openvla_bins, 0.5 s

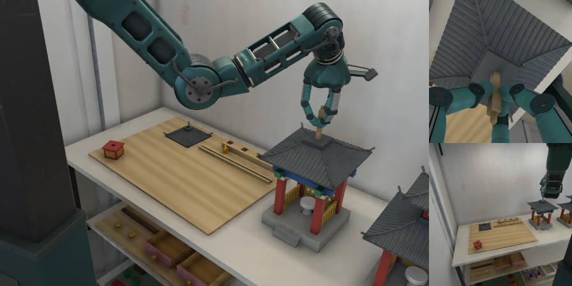R 243 -53 959, -3 87 50, -65 36 -67, 3, tips 0 -18 152, 5 3 153, -5 3 153. Base. Camera 732, 2 -87 -50

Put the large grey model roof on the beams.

131 135 130 128 131 129 34 128 128 128 128 128 128 128 128 128 128 128 128
